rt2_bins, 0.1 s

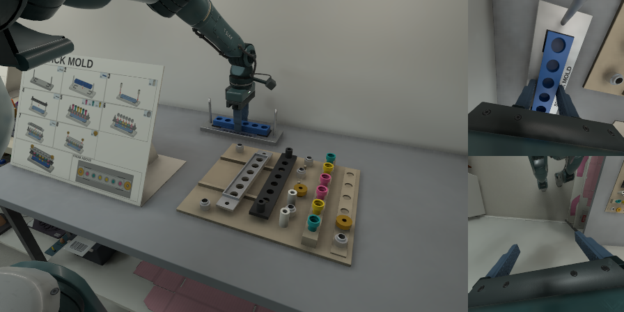R 317 -153 492, 0 0 -100, 0 100 0, 110. L 201 754 32, 0 0 -100, -33 -94 -1, 41. Base. Camera 246 -42 425, -7 84 -54, 100 8 0

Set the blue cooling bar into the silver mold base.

0 128 128 128 128 128 128 0 128 128 128 128 128 128 137 128 128 128
